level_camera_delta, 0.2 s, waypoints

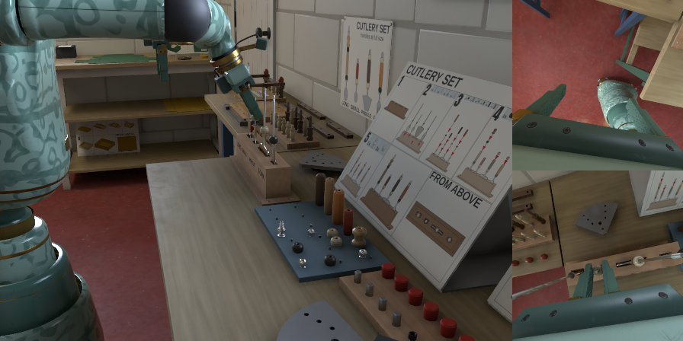R -3 261 1153, 45 89 10, 24 -1 -97, 17. L -260 212 1430, 0 100 0, 24 0 -97, 110. Base. Camera 402, 0 33 94, 100 1 0

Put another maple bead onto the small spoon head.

R500510500501500500483 L500500500 B500500500
